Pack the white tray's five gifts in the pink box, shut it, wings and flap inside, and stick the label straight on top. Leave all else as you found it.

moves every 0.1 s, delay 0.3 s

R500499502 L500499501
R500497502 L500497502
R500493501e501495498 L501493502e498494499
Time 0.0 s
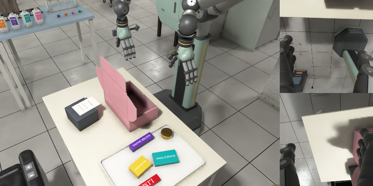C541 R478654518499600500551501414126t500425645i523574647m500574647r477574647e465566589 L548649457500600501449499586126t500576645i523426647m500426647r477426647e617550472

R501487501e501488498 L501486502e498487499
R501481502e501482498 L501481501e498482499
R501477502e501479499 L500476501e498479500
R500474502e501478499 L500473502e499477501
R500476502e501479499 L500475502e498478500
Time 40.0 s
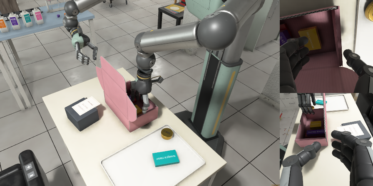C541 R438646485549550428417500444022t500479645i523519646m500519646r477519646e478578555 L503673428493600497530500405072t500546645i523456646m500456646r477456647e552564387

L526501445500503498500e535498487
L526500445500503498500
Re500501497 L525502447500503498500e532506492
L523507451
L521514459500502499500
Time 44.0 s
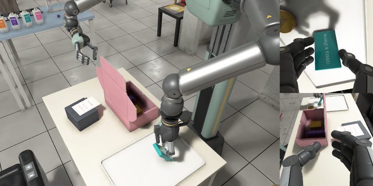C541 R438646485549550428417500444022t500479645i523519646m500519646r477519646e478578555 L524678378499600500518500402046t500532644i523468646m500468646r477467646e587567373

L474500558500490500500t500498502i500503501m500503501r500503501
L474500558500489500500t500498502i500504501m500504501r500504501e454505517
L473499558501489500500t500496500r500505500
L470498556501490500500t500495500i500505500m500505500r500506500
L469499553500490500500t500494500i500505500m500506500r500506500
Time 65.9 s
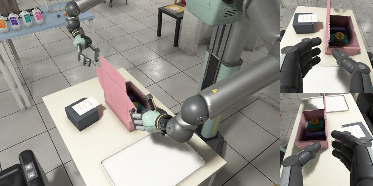C541 R441647482548550428417500445022t500479645i523519646m500519646r477519646e478579557 L500649392454550573585500553022t500521645i523481647m500481647r477481647e598576373

hold
hold
L500498503
hold
L501499502
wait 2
R504500499 L499499504
R506502496 L497499508500499500500t500499500m500501500r500501500
R508505492 L494501512
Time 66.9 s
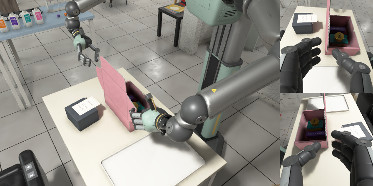C541 R441647482548550428417500445022t500479645i523519646m500519646r477519646e478579557 L500649392455550573585500553022t500521645i523481647m500481647r477481647e598576373

R510507489t500505498i500498499m500498499r500498499 L492505515500499500500t500495498i500503499m500503499r500503499
R512509487t500502500i500499500m500499500r500499500 L490507516t500498500i500502500m500502500r500502500
R512509486t500503499i500499500m500499500r500499500 L491509516t500496499i500502500
R511508489t500508497i500496499m500496499r500496499 L492508515t500492498i500504499m500504499r500504499
R509505492t500500501i500499500m500499500r500499500 L494506512t500499500i500501500m500501500r500501500
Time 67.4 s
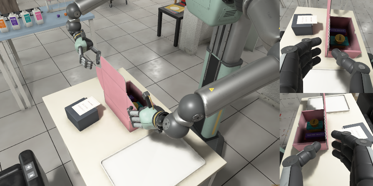C541 R443649478548550428417500444021t500480645i523518646m500518646r477518646e478581555 L497650396454550573584500554020t500519645i523482646m500482647r477482647e598577373

R507503496t500501500i500499500m500499500r500499500 L497503508t500502501
Rt500506498i500497499m500497499r500497499
R502499501t500500501i500501500m500501500r500501500
Rt500504499i500498500m500498500r500498500 Lt500499500i500501500m500502500r500502500
Rt500497502i500501501m500501501r500501501 Lt500496500i500504500m500505500r500505500
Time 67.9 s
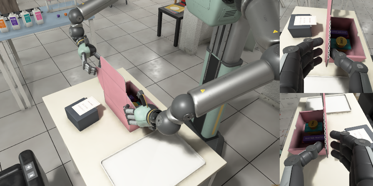C541 R447653472548550428417500444015t500484644i523516646m500516646r477516646e480584553 L493654403454550573584500554013t500515644i523485646m500484646r477485646e595581374

Rt500501501i500497501m500497501r500497501
Rt500502502i500497501m500497501r500497501 Lt500496500i500504500m500505500r500505500
Rt500503501i500496500m500496500r500496500 Lt500496500i500504500m500505500r500505500
Rt500504500i500495500m500495500r500495500 Lt500496500i500504500m500505500r500505500
Rt500505500i500495500m500495500r500495500 Lt500495500i500505500m500505500r500505500
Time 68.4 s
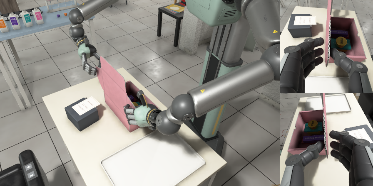C541 R447653472548550428417500444012t500486644i523515646m500515646r477515646e480584552 L493655403454550573584500554009t500515645i523487646m500488647r477488646e595581374

Rt500505500i500495500m500495500r500495500 Lt500501500i500505500m500505500r500504500
Rt500505500i500495500m500495500r500495500 Li500505500m500501500r500501500
Rt500506497i500496498m500497498r500497498 L500499502t500490495i500503498m500505497r500505497
Rt500515491i500492496m500492496r500493496 Lt500480490i500506496m500508496r500508496
Rt500523486i500488494m500488494r500488494 Lt500474486i500509495m500511494r500512494
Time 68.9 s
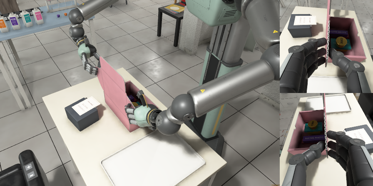C541 R447653472548550428417500444001t500491645i523509647m500509647r477509647e480584552 L493655403454550573584500554000t500511645i523492647m500493647r477493647e595581374

Rt500523486i500488494m500488494r500488494
Ri500487494m500487494r500487494 Lt500477487i500510495m500512494
hold
Rr500488495
L502498500
hold
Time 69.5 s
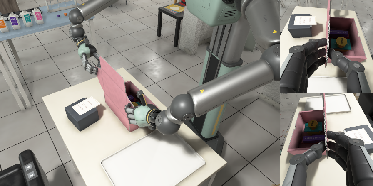C541 R447653472548550428417500444000t500493644i523508646m500507646r477507646e480584552 L493655403454550573584500554000t500509644i523494646m500494646r477495646e595581374

hold
R503499502500501500500 L502498501500499500500
R506501502499504499500 L503498502500496501500
R508501504499508499500 L505498503500492501500
R510500506499512499500e505532555 L506499505501488501500
R510500507499515499500 L507499507501484501500
R512500507498520499500 L509499509501480502500
R513499506497525499500 L509499511502476502500
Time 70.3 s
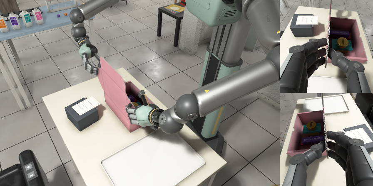C541 R448654472544549425414500450000t500493644i523508646m500508646r477507646e480588560 L494655403449550570581500559000t500509644i523494646m500494646r477495646e600580374

R515499505497528499500 L509499514502472503500t500478488r500514494
R517499503496531499500i500489495r500486494 L508499517502469504500
R519499500495532500500 L506499519502468504500
R520499498495533500500 L504499520502467505500
R519498495495531500500 L501499521501469505500e490529504
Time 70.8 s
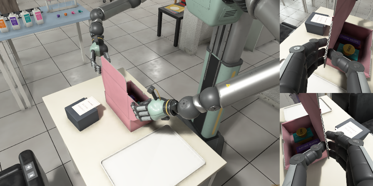C541 R453654474512547413401499486000t500493644i523506646m500508646r477509646e495611593 L498655407424547545551501586000t500509644i523495645m500494646r477493646e617576374

R518498493494529500500 L500500520501472505500e483539506
R517499492495523501500 L498500519500477505500
R516500491495518501500 L497501519500482504500m500513494r500515493
R514499490495515501500 L495500518500486504500
R513499490496514501500 L494500517499487504500
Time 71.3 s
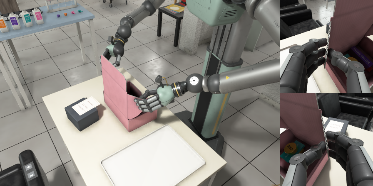C541 R460653474466542416407498537000t500493644i523507646m500508646r477509646e518629604 L500654414409542501502501600000t500508644i523494646m500494646r477493646e617584376

R511499490497512502500i500487494 L493500515499489504500
R509499491497509502500 L494500513499491503500
R510501495497505502500 L498502511498495503500i500513494r500511495
R512503501498501503500 L504505511497499503500
R515506506497499505500i500485492r500489495 L510508513496502504500
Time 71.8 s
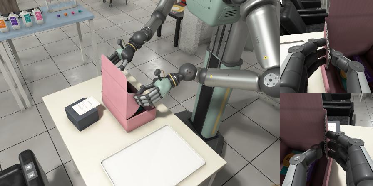C541 R465654469439536430425500566000t500493644i523508647m500508646r477507646e533640594 L498654420411536471469500595000t500509644i523492646m500494646r477495645e608608386

R518510509496498506500 L514511515495503505500e512514513
R519514510496497507500 L515516515494504505500e517516516
R518517509497497507500 L515519515493504505500e518516518
R517520508497497507500 L514523514494504505500e517515519
R516523507497496507500 L512526513494504504500e516515519
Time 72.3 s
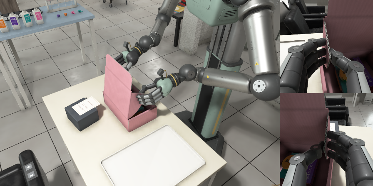C541 R470657471434529431428498569000t500492644i523509646m500508646r477506646e540642595 L501658424411529465464501593000t500509644i523492646m500494646r477496646e609618393

R514523505498496507500i500487496r500489495 L510527512494504503500i500511496e514514519
R511522503499497505500 L507525510495504502500e512512518
R508515501500498503500 L504519508497503500500e508508512
R505507499
hold
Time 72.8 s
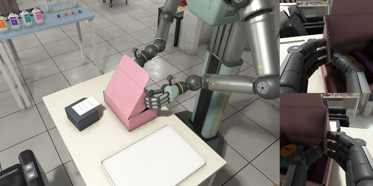C541 R477667476433515427426492566000t500492645i523508644m500508646r477506646e546641600 L509667428407514466467507594000t500509645i523493644m500494646r477496646e618626403

Li500510498
Rt500522487i500489497m500489495r500492496
Rt500510495i500495499m500495498r500496498
Rt500499500i500499500m500501500r500501500
Ri500501500
Rm500501500r500501500
Rt500500499r500501500
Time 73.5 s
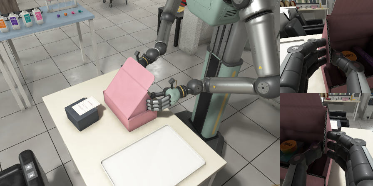C541 R479671477433512426425491566000t500491645i523509645m500508646r477506646e547642600 L510671429406511467468508594000t500510645i523492645m500494646r477496646e620628406

Rt500498500i500501500m500502500r500502500 L498504504
Rt500493500i500505501m500506500r500506500
Rt500490500i500511501m500510500r500509500 Lt500477486r500509495
Rt500492500i500512502
Ri500509501m500504500r500506501
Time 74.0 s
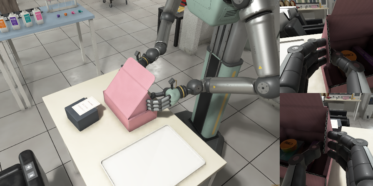C541 R479671477434513426425491565003t500489645i523511645m500510647r477508646e547642600 L510671430406512467468508594000t500510645i523492645m500494646r477496646e620628406

R500500500t500498500i500502501
Rt500499500r500503501
R504499505t500499500i500497500r500502500
R510497512i500497500
R517492518503498503500i500497500
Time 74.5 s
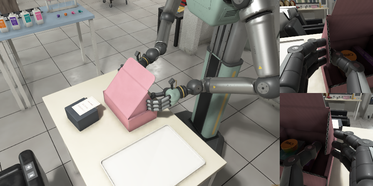C541 R479671476434514426425491565021t500480645i523523647m500519647r477517647e547642600 L510671430406512467468508594000t500510645i523492645m500494646r477496645e620628406

R523486521507495506500
R525478518512492510500
R524471513517488514500
R524468509521486517500
R523468506521486517500 Lt500476486i500509498m500514493r500509496
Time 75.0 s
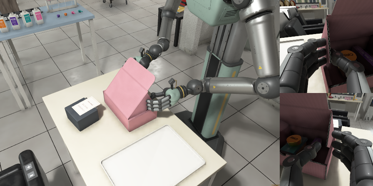C541 R486668483436515424423484562022t500480645i523519647m500519647r477519647e549638609 L510671430406512467468508594000t500510645i523492645m500494646r477496645e620628406

R521468501521486517500e480484514
R518469495521486517500
R516470486521486517500
R513472476521486517500
R510472466521486517500
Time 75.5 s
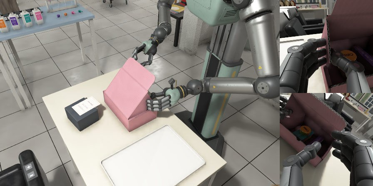C541 R499652487449527418423443529022t500480645i523519647m500519647r477519647e541628622 L510671430406512467468508594000t500510645i523492645m500494646r477496646e620628406

R507474459521486516500
R505479462518488513500m500501500e466510445
R503485473513492509500e474504458
R502492487507496505500
R502497496
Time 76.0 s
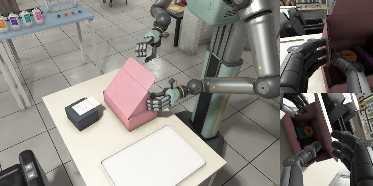C541 R506637472458545421444419483022t500480645i523519647m500519647r477519647e529634605 L510671430406512467468508594000t500510645i523492645m500494646r477496646e620628406

hold
hold
hold
hold
R500500501
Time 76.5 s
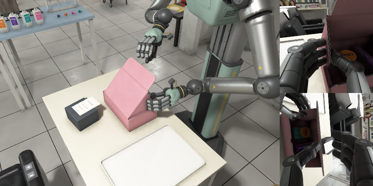C541 R507633465460551424454417469022t500480645i523519647m500519647r477519647e521635593 L510671430406512467468508594000t500510645i523492645m500494646r477496646e620628406

R499501501
R499501501
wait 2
R499504499t500501500i500499500m500499500r500499500
R497510498499500501500t500502500i500498500m500498500r500498500
R493516495i500499500m500499500r500499500
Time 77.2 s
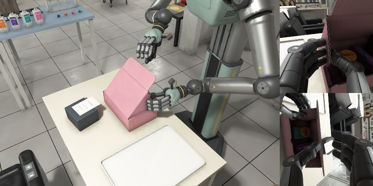C541 R506633465460551424453417469022t500480645i523519647m500519647r477519647e522635593 L510671430406512467468508594000t500510645i523492645m500494646r477496646e620628406

R489518494t500506498i500497499m500497499r500497499
R490515494t500502500i500498500m500499500r500499500
R493511495t500502500
R496505497t500506498i500497499m500497499r500497499
R499501500t500499500i500499500m500501500r500501500 Lt500476485r500508496
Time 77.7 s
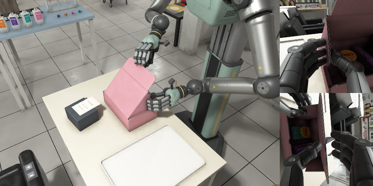C541 R502640462459550424454417469017t500483645i523517646m500517646r477517646e522635593 L510671430406512467468508594000t500510645i523492645m500494646r477496646e620628406

Rm500499500r500499500
Rt500499501i500499501
Rt500503501i500496500m500496501r500496501
R500500501500500501500i500495500
Rt500505500i500494500m500495500r500495500
Rt500505500i500495500m500494500r500494500
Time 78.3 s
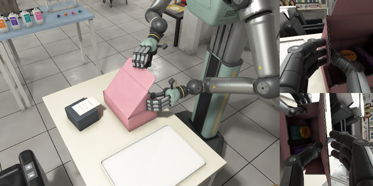C541 R501643461459550424454417469015t500484645i523515647m500516646r477516646e522635593 L510671430406512467468508594000t500509645i523492645m500494646r477496646e620628406

Rt500505500i500494500m500494500r500494500
Rt500505500i500499500m500495500r500494500
Rt500501499i500498499r500497499
Rt500509496i500493497m500496498r500496498
Rt500518490i500488494m500491495r500492495
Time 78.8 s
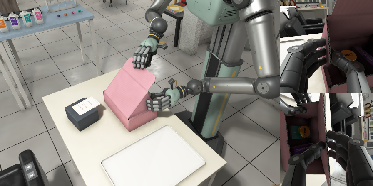C541 R501643461459550424455416469002t500489645i523509648m500509647r477508647e522635593 L510671430406512467468508594000t500509644i523492645m500494646r477496646e620628406

Rt500524486i500485493m500488494r500489495
Rr500490495
Ri500485494
Ri500485493
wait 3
R501498501
R501497501
Lt500475485i500508499r500508497
hold
hold
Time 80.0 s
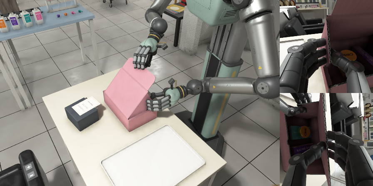C541 R501643461459550424454416469000t500492644i523508647m500507646r477505646e522635593 L510671430406512467468508594000t500509644i523492645m500494646r477496646e620628406

Lt500487493i500505499m500507497r500504498
Lt500501500i500501499m500501500r500500499
Li500500499m500499500r500499500
hold
Lt500500499i500499500m500499500r500499500
Lt500501500r500498500
L499500503499501500500t500505500i500496500m500495500r500494500
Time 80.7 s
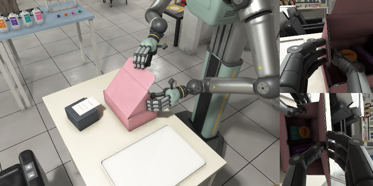C541 R501642461459550424454416470000t500492644i523508647m500507646r477505645e522635592 L510672430406513467468509594001t500511645i523490646m500492647r477495646e620628406

Lt500509500i500491500m500489500r500488500
Lt500507500i500489500m500489499
Li500493500m500494500
Li500499500
Li500502500
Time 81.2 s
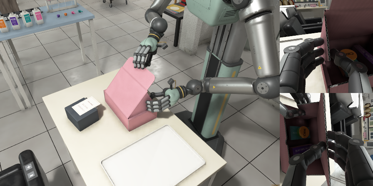C541 R501642461459550424454416470000t500492644i523508647m500507646r477505645e522635592 L509672430406513468469509595013t500517645i523484646m500485646r477487646e620628406

Ri500484492m500488494r500492496 L506499503t500505500i500498500m500497500r500496500
L515498506t500505500m500496500r500495500e515499505
L524495503502505498500t500504500r500497500e523485492
L529493496506513494500t500505500i500495500m500495500r500495500
L523491485510520491500t500508500i500493500m500492500r500493500e516432445
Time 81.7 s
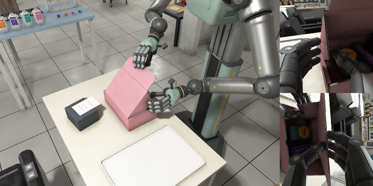C541 R501642461459550424454416470000t500492644i523508647m500507646r477505645e522635593 L510672431406513468469509595021t500520645i523481646m500481646r477481646e621628406

L511492477513525488500t500510500i500490500m500490500r500490500e506416442
L497493473515528487500t500512500i500489500m500489500r500488500
L484495472516529486500t500510500i500491500m500491500
L474497471515529485500
L467498471514528485500
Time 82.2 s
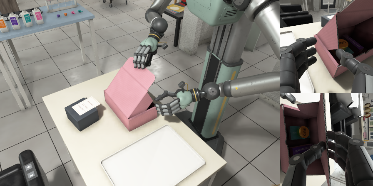C541 R501642461459550424454416470000t500492644i523508647m500507646r477505645e522635593 L521669425405530502501496600043t500531645i523470646m500470647r477471646e630602387

L464498472513526486500
L465498477512522488500
L468499483511519489500
L469499488510519490500
L470499498508516492500e427521508
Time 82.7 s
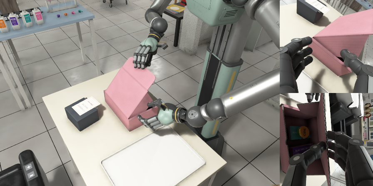C541 R501642461459550424454416470000t500492644i523508647m500507646r477505645e522635593 L505669412429543556544465583057t500538645i523463646m500463646r477464646e619585377

L470499507507514493500e423513514
L473502513507513493500
L470500517505511494500
L467500530503509496500
R502501502499500501500 L466502542502507497500
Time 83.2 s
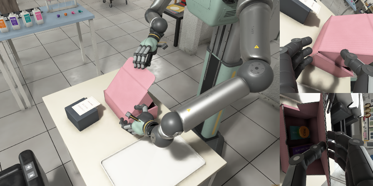C541 R501642461459550424454416470000t500492644i523508647m500507646r477505645e522635593 L489669410457540581559445559058t500539645i523463646m500463646r477464646e586598381

R504503503497500504500 L466504548502506497500
R506506504495500508500 L470505545502505497500
R507510505494501512500e513505504 L479505539501504498500
R508513506492503515500i500483492r500492497e519508503 L489505529501502499500
R508517505491504516500 L501505518
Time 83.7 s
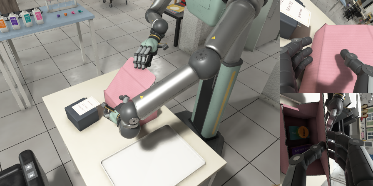C541 R501643461458548423456415471000t500492644i523508647m500507646r477506645e523635594 L473670427471537588563437546058t500539645i523463646m500463646r477464646e552597397

R506520504491503517500 L507505510500500500500
R504521503491503517500 L506502503
R502521502491503516500
R499520501492503514500
R496520499492503513500
